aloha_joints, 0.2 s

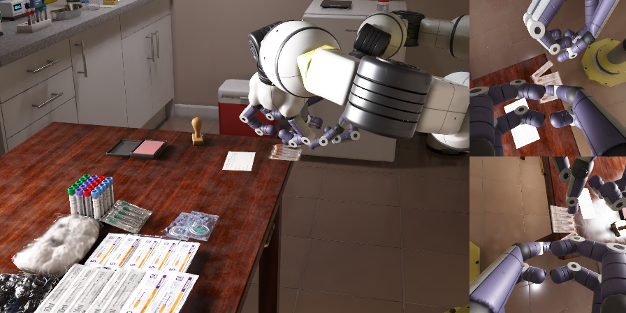R joints 94 12 -84 110 -109 63 -94, 589 236 13, 25 57 -78, 90 17 41, 0, tips 0 0 235, 29 18 173, -29 18 173, -29 -18 173. L joints -47 114 57 114 -56 64 -145, 630 348 58, 11 -48 -87, -99 3 -14, 0, tips 0 5 237, 29 -18 173, -29 -18 173, -29 18 173. Torso joints 362. Camera -49 1769 660, 47 -79 -39, -86 -51 0
[-0.823, 1.997, 0.993, 1.985, -0.974, 1.114, -2.529, 0.00, 0.000, 0.005, 0.237, 0.029, -0.018, 0.173, -0.029, -0.018, 0.173, -0.029, 0.018, 0.173, 1.634, 0.208, -1.471, 1.926, -1.903, 1.104, -1.647, 0.00, 0.000, 0.000, 0.235, 0.029, 0.018, 0.173, -0.029, 0.018, 0.173, -0.029, -0.018, 0.173, 0.362]

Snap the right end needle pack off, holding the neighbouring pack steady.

[-0.759, 1.921, 0.964, 2.090, -1.061, 1.087, -2.412, 0.00, 0.000, 0.000, 0.235, 0.029, -0.018, 0.173, -0.029, -0.018, 0.173, -0.029, 0.018, 0.173, 1.659, 0.180, -1.427, 1.810, -1.706, 1.132, -1.845, 0.00, 0.000, 0.000, 0.234, 0.029, 0.018, 0.173, -0.029, 0.018, 0.174, -0.029, -0.018, 0.174, 0.362]
